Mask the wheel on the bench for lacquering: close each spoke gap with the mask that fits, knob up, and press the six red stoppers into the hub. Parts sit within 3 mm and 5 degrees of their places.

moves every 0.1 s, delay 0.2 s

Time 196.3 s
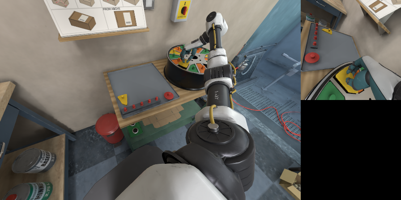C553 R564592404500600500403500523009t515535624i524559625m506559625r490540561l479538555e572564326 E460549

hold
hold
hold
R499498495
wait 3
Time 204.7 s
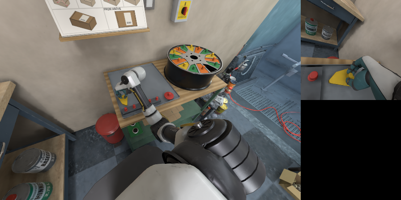C553 R460633354500600500401500517010t515535624i523560625m506559625r490540563l479539557e521622293 E460549

Rl501499499
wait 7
R500488499
R501476499
R504462503500503500500
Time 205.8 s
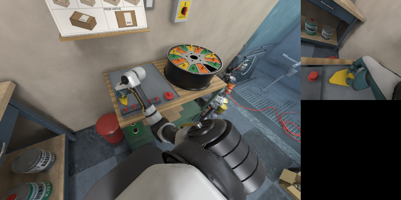C553 R460633354500600500401500517010t515535624i523560625m506559625r490540562l480538555e521622293 E460549

R510455507500507500500
R519453515500513500500
R529455522500518500500
R536459527500521500500
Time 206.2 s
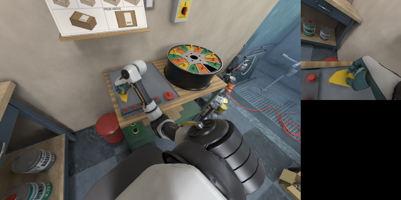C553 R462622355500600500402500521010t515535624i523560625m506559625r490540562l480538555e520619299 E460549

R538464527500523500500
R540467527500524500500
R541470527500524500500
R542473527500524500500
